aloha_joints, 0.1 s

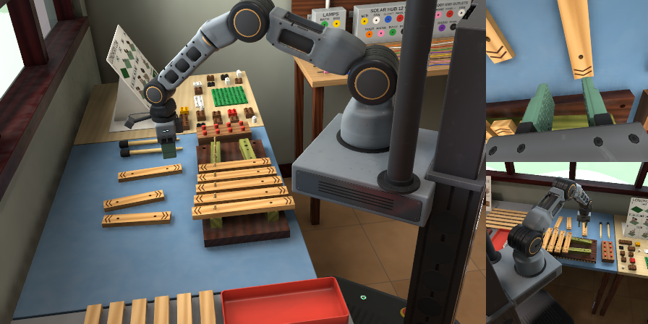R joints -13 60 73 0 47 -27, 604 128 91, -1 0 -100, 64 -77 -1, 39. Torso joints 573. Base. Camera -252 1101 805, 45 -73 -52, -86 -50 -5
[-0.228, 1.050, 1.271, 0.008, 0.829, -0.468, 0.41, 0.573, 0.000, 0.000, 0.000]

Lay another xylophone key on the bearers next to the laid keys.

[-0.226, 1.241, 0.969, 0.008, 0.935, -0.482, 0.41, 0.573, 0.000, 0.000, 0.001]
